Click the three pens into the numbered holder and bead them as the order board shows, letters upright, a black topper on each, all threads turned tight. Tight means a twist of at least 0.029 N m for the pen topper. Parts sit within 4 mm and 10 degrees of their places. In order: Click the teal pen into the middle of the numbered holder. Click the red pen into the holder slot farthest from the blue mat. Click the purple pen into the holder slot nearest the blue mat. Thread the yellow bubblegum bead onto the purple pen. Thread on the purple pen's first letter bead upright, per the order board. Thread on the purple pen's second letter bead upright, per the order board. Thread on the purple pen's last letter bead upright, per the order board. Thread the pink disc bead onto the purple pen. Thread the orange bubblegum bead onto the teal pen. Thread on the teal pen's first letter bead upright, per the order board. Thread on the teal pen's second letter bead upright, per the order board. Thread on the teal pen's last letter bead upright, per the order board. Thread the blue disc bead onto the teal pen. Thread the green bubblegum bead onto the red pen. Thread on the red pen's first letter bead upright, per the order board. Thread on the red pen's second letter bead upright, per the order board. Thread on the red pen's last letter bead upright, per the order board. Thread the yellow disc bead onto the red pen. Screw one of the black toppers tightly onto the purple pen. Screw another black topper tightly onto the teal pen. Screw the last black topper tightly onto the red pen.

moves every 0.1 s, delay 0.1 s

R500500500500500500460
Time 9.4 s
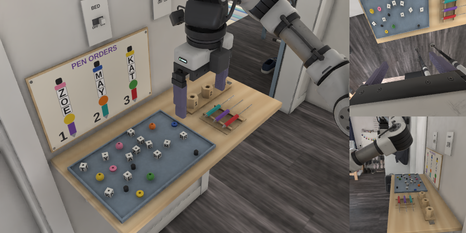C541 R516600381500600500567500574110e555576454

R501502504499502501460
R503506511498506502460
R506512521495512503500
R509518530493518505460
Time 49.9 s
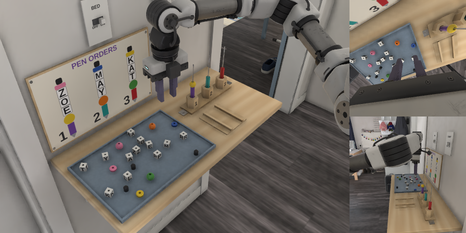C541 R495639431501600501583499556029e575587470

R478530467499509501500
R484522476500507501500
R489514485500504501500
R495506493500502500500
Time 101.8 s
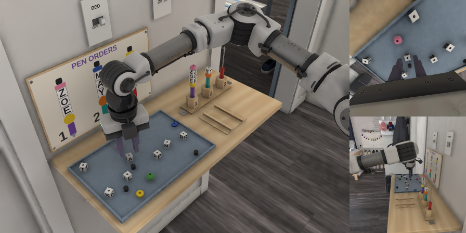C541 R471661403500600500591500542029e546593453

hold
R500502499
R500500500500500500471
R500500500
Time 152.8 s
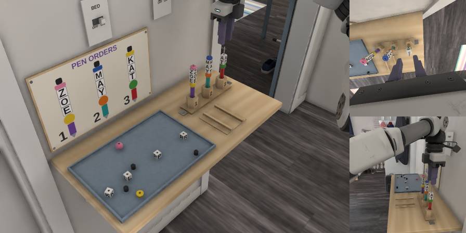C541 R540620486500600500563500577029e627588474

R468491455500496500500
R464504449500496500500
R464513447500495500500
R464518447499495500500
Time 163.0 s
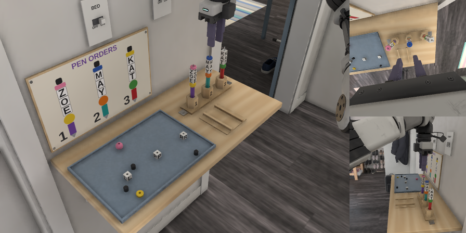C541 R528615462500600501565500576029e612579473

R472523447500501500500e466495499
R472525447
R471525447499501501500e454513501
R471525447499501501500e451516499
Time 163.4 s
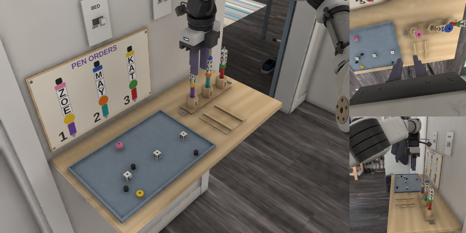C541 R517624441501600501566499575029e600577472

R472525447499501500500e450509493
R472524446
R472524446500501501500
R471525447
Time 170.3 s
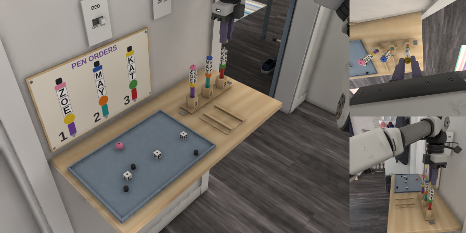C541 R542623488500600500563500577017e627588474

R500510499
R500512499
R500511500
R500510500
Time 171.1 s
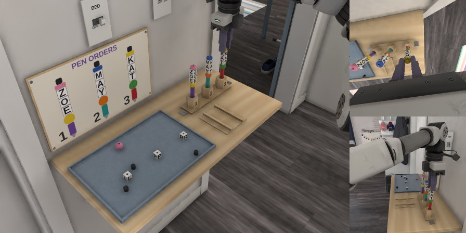C541 R542630488500600500563500577017e628592475

R500500500500500500512
hold
hold
hold
hold
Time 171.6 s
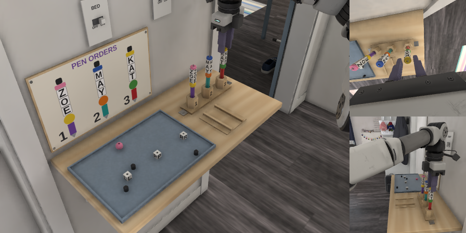C541 R542630488500600500563500577029e628592475

hold
R499491499
R498483495
R495483483500501500500
R491488469
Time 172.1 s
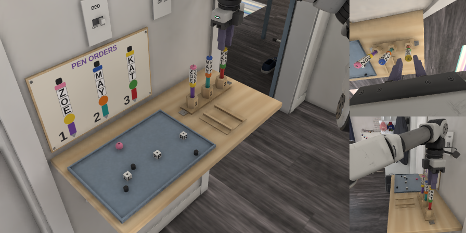C541 R541626487500600500563500577029e628590474

R486500457500501500500
R483513449
R483521446500502500500
R484524446
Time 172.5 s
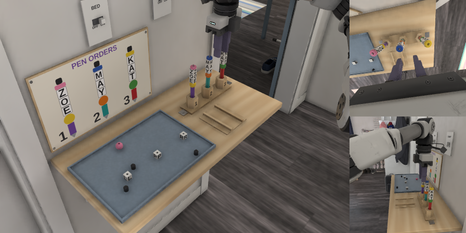C541 R536626469500600501565500576029e623587475

R484525447499501500500e476499503
R483525447499501500500e471497502
R483525446499502500500
R483524446
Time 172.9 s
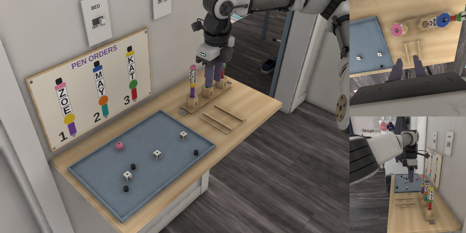C541 R528637446500600501566499575029e613586476

R483524447500501500500
R483525448500501500500
R485523452499501501500
R487519458499501501500
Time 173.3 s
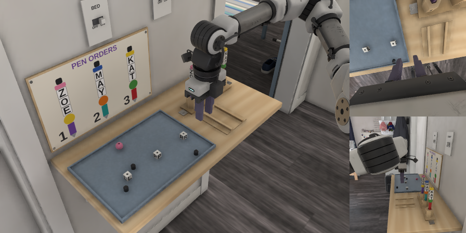C541 R521648422500600501568499573029e594586475

R491513469
R494508481500501500500
R497504491
hold
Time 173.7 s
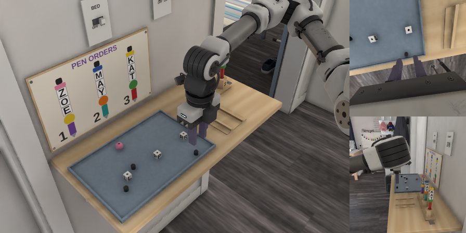C541 R517654408500600501569499572029e580587472

hold
hold
hold
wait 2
R500507501
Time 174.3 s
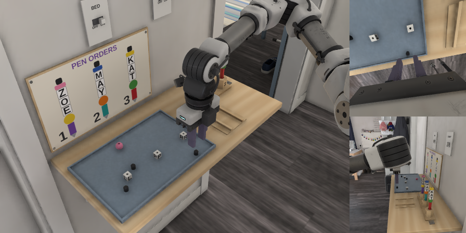C541 R516654408500600500569500572029e579587471

R500514501
R500519500
R500521499
R500518500
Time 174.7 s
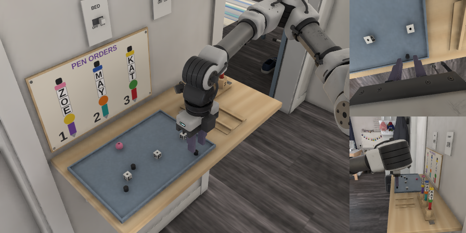C541 R516661408500600500569500572029e579589472

R500513500
R500507500
hold
hold
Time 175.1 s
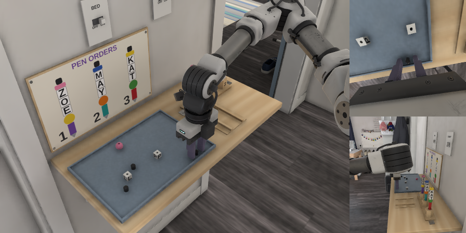C541 R516666408500600500569500572029e577592472

R500500500500500500480
hold
hold
hold
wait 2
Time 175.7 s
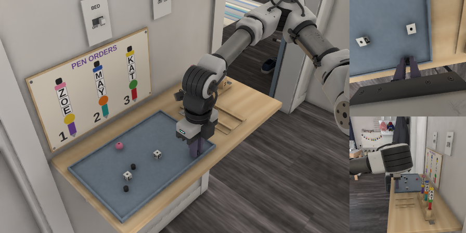C541 R516666408500600500569500572012e577592472

hold
R500500500500500500497
R500500500500500500505
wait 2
R500490500
R500480503500499500500
R500470513500496500500
R499463525500493500500
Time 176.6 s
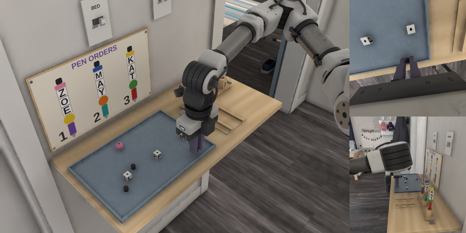C541 R516661408500600500569500573012e579590472

R499460536500490500500
R499460544500488500500
R499461548500487500500
R499462550500486499500
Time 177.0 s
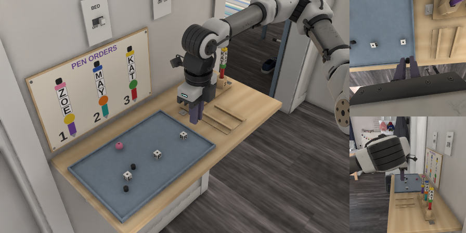C541 R516644423499600500558500582012e591586474

R499465552501486499500
R498469552501487500500
R499476550501488500500
R499482545500490500500
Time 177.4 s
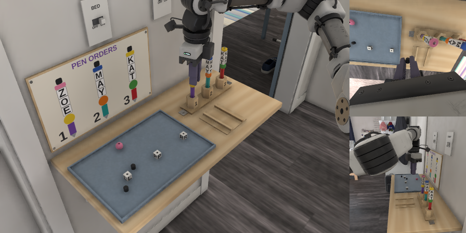C541 R515627448500600500538500593012e600586475

R499489533500493500500
R499494521501495500500
R499497510
R500499503
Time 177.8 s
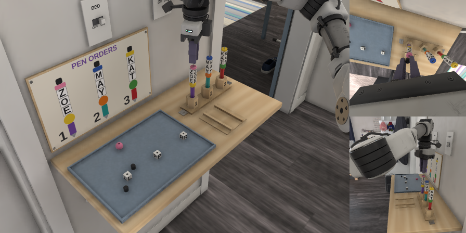C541 R515623460500600500528500596012e601587476

hold
hold
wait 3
R500506499500501500500
R500511499
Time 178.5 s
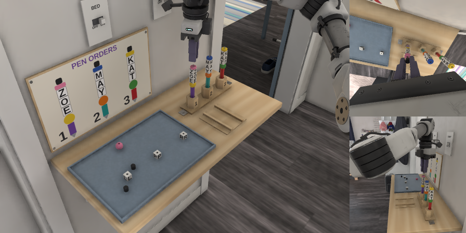C541 R515623461500600500528500596012e601586476

R500512500
R500510500500504500500
R500506500500525500500
R500504500500547500500e504486496
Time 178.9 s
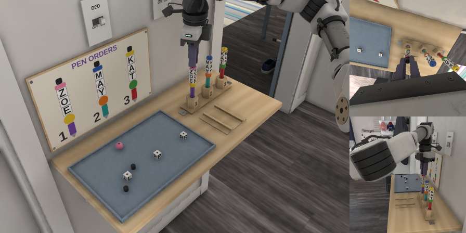C541 R515627461500600501531500595012e602588476

R500504500500556500500e505481494
R500504500499558500500e504481493
R500504500499559500500e504485494
R500504501500559500500e501497499
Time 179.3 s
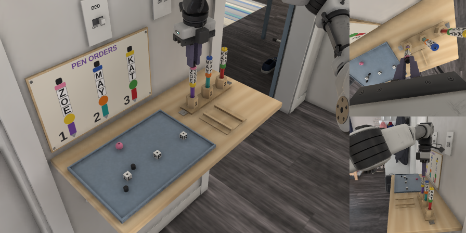C541 R515627461500600501589500546012e604581474

R500504500500559500500e501500500
R500503500499558500500e500505502
R500503500500558500500e501500500
R500503500500559500500e500502501
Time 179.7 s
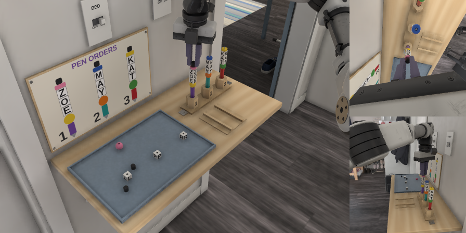C541 R516627461500600500592500461012e604580473

R500503500500559500500
R500503500500559500500e500502501
R500503500500559500500
R500503500500559500500e500503501
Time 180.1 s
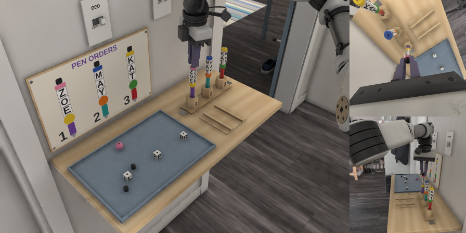C541 R516627461499600501529501404012e604579473

R500503500500559500500e500502501
R500503500500558500500e499505502
R500503500500558500500e500500500
R500503500500559500500e499503501
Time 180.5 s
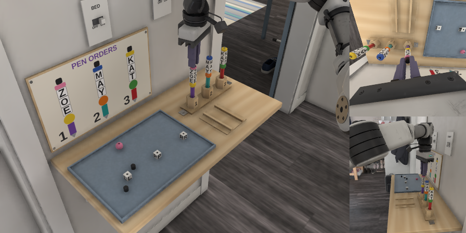C541 R516627461499600501445500417012e604579473

R500503500499559500500e499500500
R500503500499559500500e498503501
R500503500500559499500e499500500
R499503500500559499500e498500500
